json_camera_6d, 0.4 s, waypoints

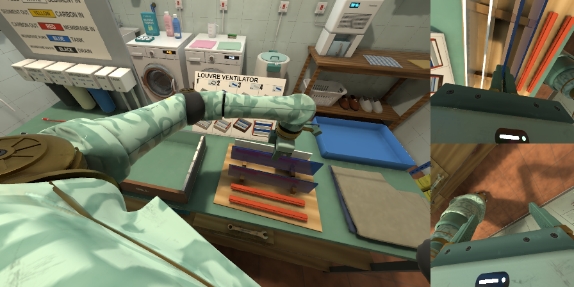R 528 448 171, 0 66 75, 80 45 -39, 110. L 220 47 558, 1 65 76, -26 73 -63, 5. Base. Head 37 49. Camera 586, 0 -66 -75
{"right": {"position": [0.528, 0.448, 0.171], "rotation": [0.597, -0.604, 0.527, 0.802, 0.450, -0.392], "gripper": 0.110}, "left": {"position": [0.220, 0.047, 0.558], "rotation": [0.966, 0.190, -0.173, -0.257, 0.734, -0.629], "gripper": 0.005}, "base": [0.000, 0.000, 0.000], "head": [0.640, 0.854]}

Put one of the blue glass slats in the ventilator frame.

{"right": {"position": [0.528, 0.448, 0.171], "rotation": [0.597, -0.604, 0.527, 0.802, 0.450, -0.393], "gripper": 0.110}, "left": {"position": [0.158, -0.007, 0.541], "rotation": [0.968, 0.188, -0.165, -0.250, 0.683, -0.687], "gripper": 0.000}, "base": [0.000, 0.000, -0.001], "head": [0.640, 0.854]}
